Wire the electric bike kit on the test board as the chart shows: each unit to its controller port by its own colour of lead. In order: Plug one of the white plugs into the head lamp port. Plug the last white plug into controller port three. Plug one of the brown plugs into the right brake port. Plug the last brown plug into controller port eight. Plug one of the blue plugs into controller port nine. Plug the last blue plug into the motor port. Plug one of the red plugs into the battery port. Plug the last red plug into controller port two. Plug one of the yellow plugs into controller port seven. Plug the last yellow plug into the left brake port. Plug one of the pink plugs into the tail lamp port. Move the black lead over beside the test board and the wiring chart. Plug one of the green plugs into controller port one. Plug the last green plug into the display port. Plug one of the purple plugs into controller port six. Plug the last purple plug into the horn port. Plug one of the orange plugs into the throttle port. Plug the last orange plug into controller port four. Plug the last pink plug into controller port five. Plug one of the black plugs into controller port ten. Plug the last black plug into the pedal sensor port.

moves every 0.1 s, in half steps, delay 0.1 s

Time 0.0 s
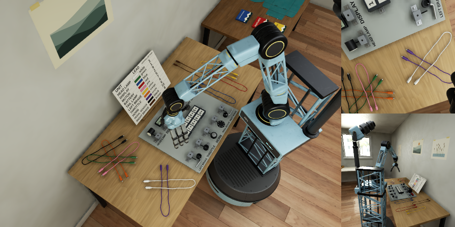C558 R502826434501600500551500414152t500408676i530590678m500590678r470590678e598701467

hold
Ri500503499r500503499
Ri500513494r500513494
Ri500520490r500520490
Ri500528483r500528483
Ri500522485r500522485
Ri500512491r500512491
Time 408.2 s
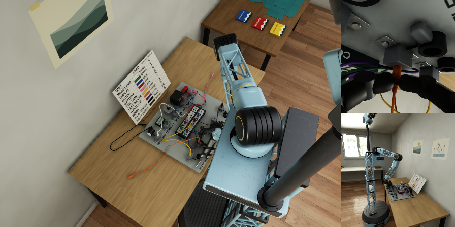C558 R547896450429569488523507403005t500482659i530610669m500511659r470607670e566745502

Rt500492500i500512490m500512502r500513490
Rt500494499m500505501r500509493
Rt500496499i500503497
Rt500497499
Ri500503497e490506497
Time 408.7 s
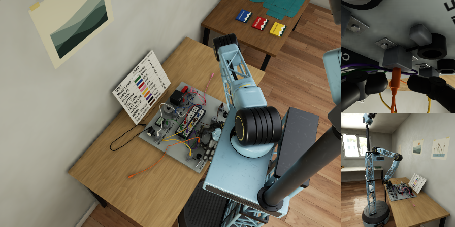C558 R547896450429569488523507403025t500474657i530621660m500522660r470625657e566745501

Rt500499500e473508495
R500502500t500500501e462514491
Rt500501501i500503497e460514490
R500500500t500502501e460512490
R506490501i500503497e491494500
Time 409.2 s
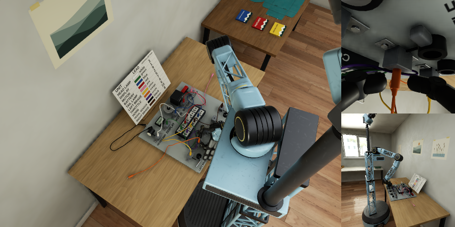C558 R547897450429569488523507403026t500473658i530619662m500522660r470625657e559747500

R517474502t500502500i500503497e522476509
R521450511497506496500i500506494
R518428518491516491500i500507494
R495418527484526483500t500501500
R474422532478536477500i500504497
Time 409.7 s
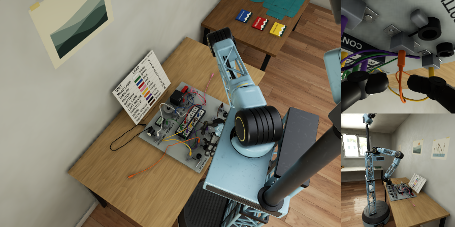C558 R551884453432572491515502401024t500475658i530621661m500522660r470625657e559737502

R457426534474542477500i500503497
R448428531469544477500e454368485
R441434519467546476500e457374478
R430450488466548478500e449402473
R419468456465550480500
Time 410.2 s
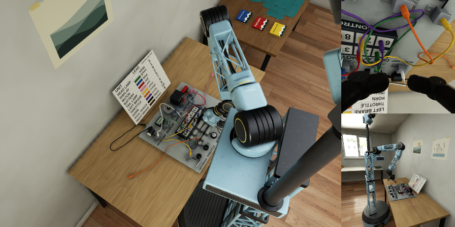C558 R539866460446584495472476407023t500476658i530625657m500522660r470625657e547704499

R412484431466548482500
R411494415467546485500
R412500409468544488500
R411500411468542492500e460514486
R409500414469542495500e471520491
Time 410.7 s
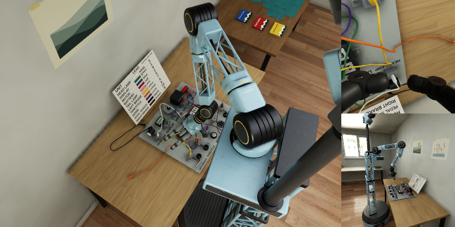C558 R515863440455589490432459439023t500476658i530625657m500522660r470625657e531696492

R407498420470544493500e468522488
R400498428470546489500e455512479
R391500436470548484500e447502472
R386498442470550484500e453504473
R388500446467552485500
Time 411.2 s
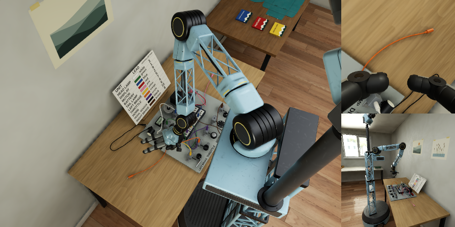C558 R488863421459590484411457488023t500476658i530625656m500522660r470625657e518699487

R395504450464554488500
R402516455462554491500
R418542462461552498500e516592522
R438564472462552503500e525620525
R457576482468548506500e545634530
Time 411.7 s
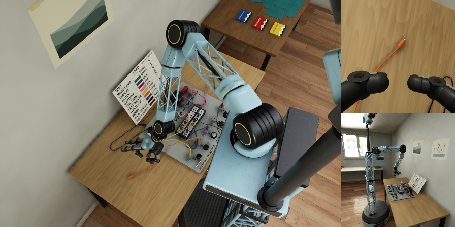C558 R462869408457587475416471545023t500476658i530625656m500522660r470625657e513710486

R471578487471542508500e558638528
R477578488474540511500e561640518
R479578489476540512500e563642508
R481572490477536513500e553626498
R487556491483528511500e538596493
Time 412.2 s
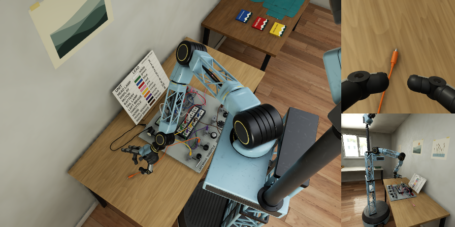C558 R453890404441577473442484580023t500476658i530625656m500522660r470625657e524745490

R492538494491520509500e525566491
R496518498497510505500e514536494
Re505510498
R503500499499500502500
hold
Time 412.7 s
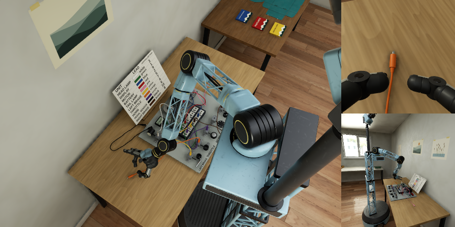C558 R450896403435572476453487587023t500476658i530625656m500522660r470625657e530759488

hold
hold
hold
R502502501
hold
hold
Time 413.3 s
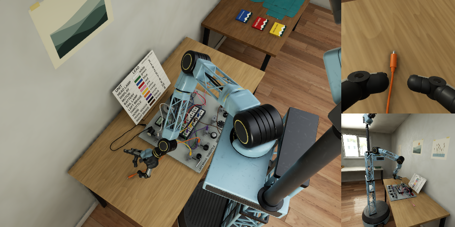C558 R451896403434571476453487587023t500476658i530625656m500522660r470625657e531760488

hold
R488510494e464496486
R474522484e441500471
R464534479e436512462
R465540477500502500500e435516457
R476538485e449516464
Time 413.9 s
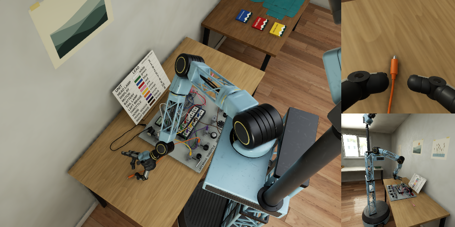C558 R446901401434571476453487587023t500476658i530625656m500522660r470625657e522761484

R488530494e465510473
R498524499e474506480
R501518498e479502484
R500510500
hold
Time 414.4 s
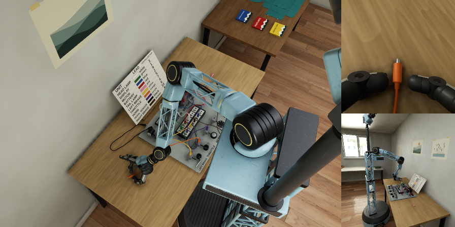C558 R443909399434571476454487588023t500476658i530625656m500522660r470625657e512764477

hold
Rt500503500m500497500
Rt500504500m500495500
Rt500504500m500495500
Rt500504500m500495500
Rm500495500
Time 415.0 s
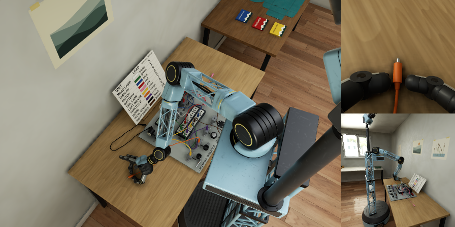C558 R443909399434571476454487588016t500479658i530625656m500518660r470625657e512764476

Rt500503500m500495500
Rt500503500m500495500
Rt500504500m500495500
Rt500504500m500495500
Rt500502499i500499501m500496498r500499501
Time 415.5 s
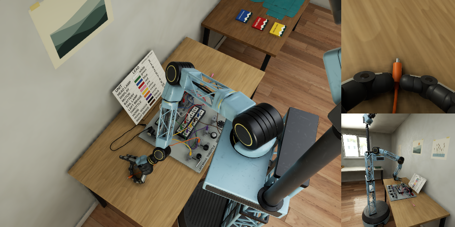C558 R443909399434571476454487588006t500483658i530625656m500512660r470625657e512764476

Rt500502498i500495504m500494496r500497503
Rt500505497i500493506m500491495r500495504
R500492500i500493506m500491495r500494505
R501476498t500506497i500492506m500490495r500494505
R500454500i500492506r500492506
